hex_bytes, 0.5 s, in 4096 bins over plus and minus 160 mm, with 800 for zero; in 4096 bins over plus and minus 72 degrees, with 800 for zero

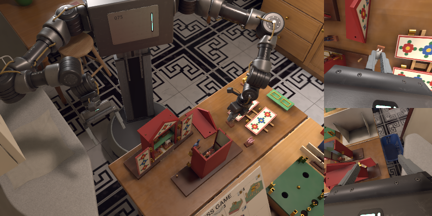R -216 973 572, 41 71 -58, -81 0 -58, 110. L 334 1240 814, -26 96 -8, 83 27 49, 15. Base. Camera 1314, -1 82 58, 100 1 0

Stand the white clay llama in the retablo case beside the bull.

8008008008008008000009005C76BE7B5945C9CEA9800800800
